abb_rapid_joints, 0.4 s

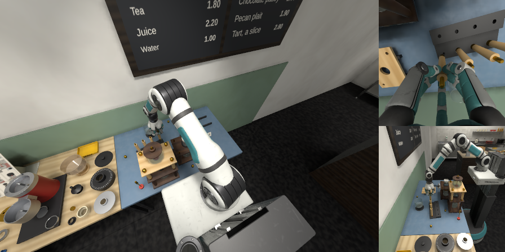R joints -13 51 89 0 40 -16, 637 137 155, 0 0 -100, 88 48 0, 16, tips 0 -15 146, 15 -5 145, 10 13 146, -10 13 146, -15 -5 145. Torso joints 852. Base. Head -25 52. Camera 12 157 972, 56 -26 -79, -42 -91 0
MoveAbsJ [-13.2,50.9,88.9,0.2,39.9,-15.5], vmax, fine, tool0;
g_MoveTo 15.8;
Set_thumb [0.0,-15.0,145.9];
Set_index [14.7,-4.9,145.2];
Set_middle [9.6,13.1,145.7];
Set_ring [-9.6,13.3,145.8];
Set_little [-15.1,-4.8,145.0];
Set_torso [852.4];
Set_base [0.0,0.0,0.0];
Set_head [-25.0,52.0];

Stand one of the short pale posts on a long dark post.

MoveAbsJ [-6.7,40.8,96.2,0.1,42.8,-22.5], vmax, fine, tool0;
g_MoveTo 0.8;
Set_thumb [0.0,3.7,133.9];
Set_index [-8.8,2.5,128.3];
Set_middle [-5.9,-8.2,127.9];
Set_ring [5.6,-7.8,127.9];
Set_little [8.4,2.4,128.3];
Set_base [0.0,0.2,0.0];
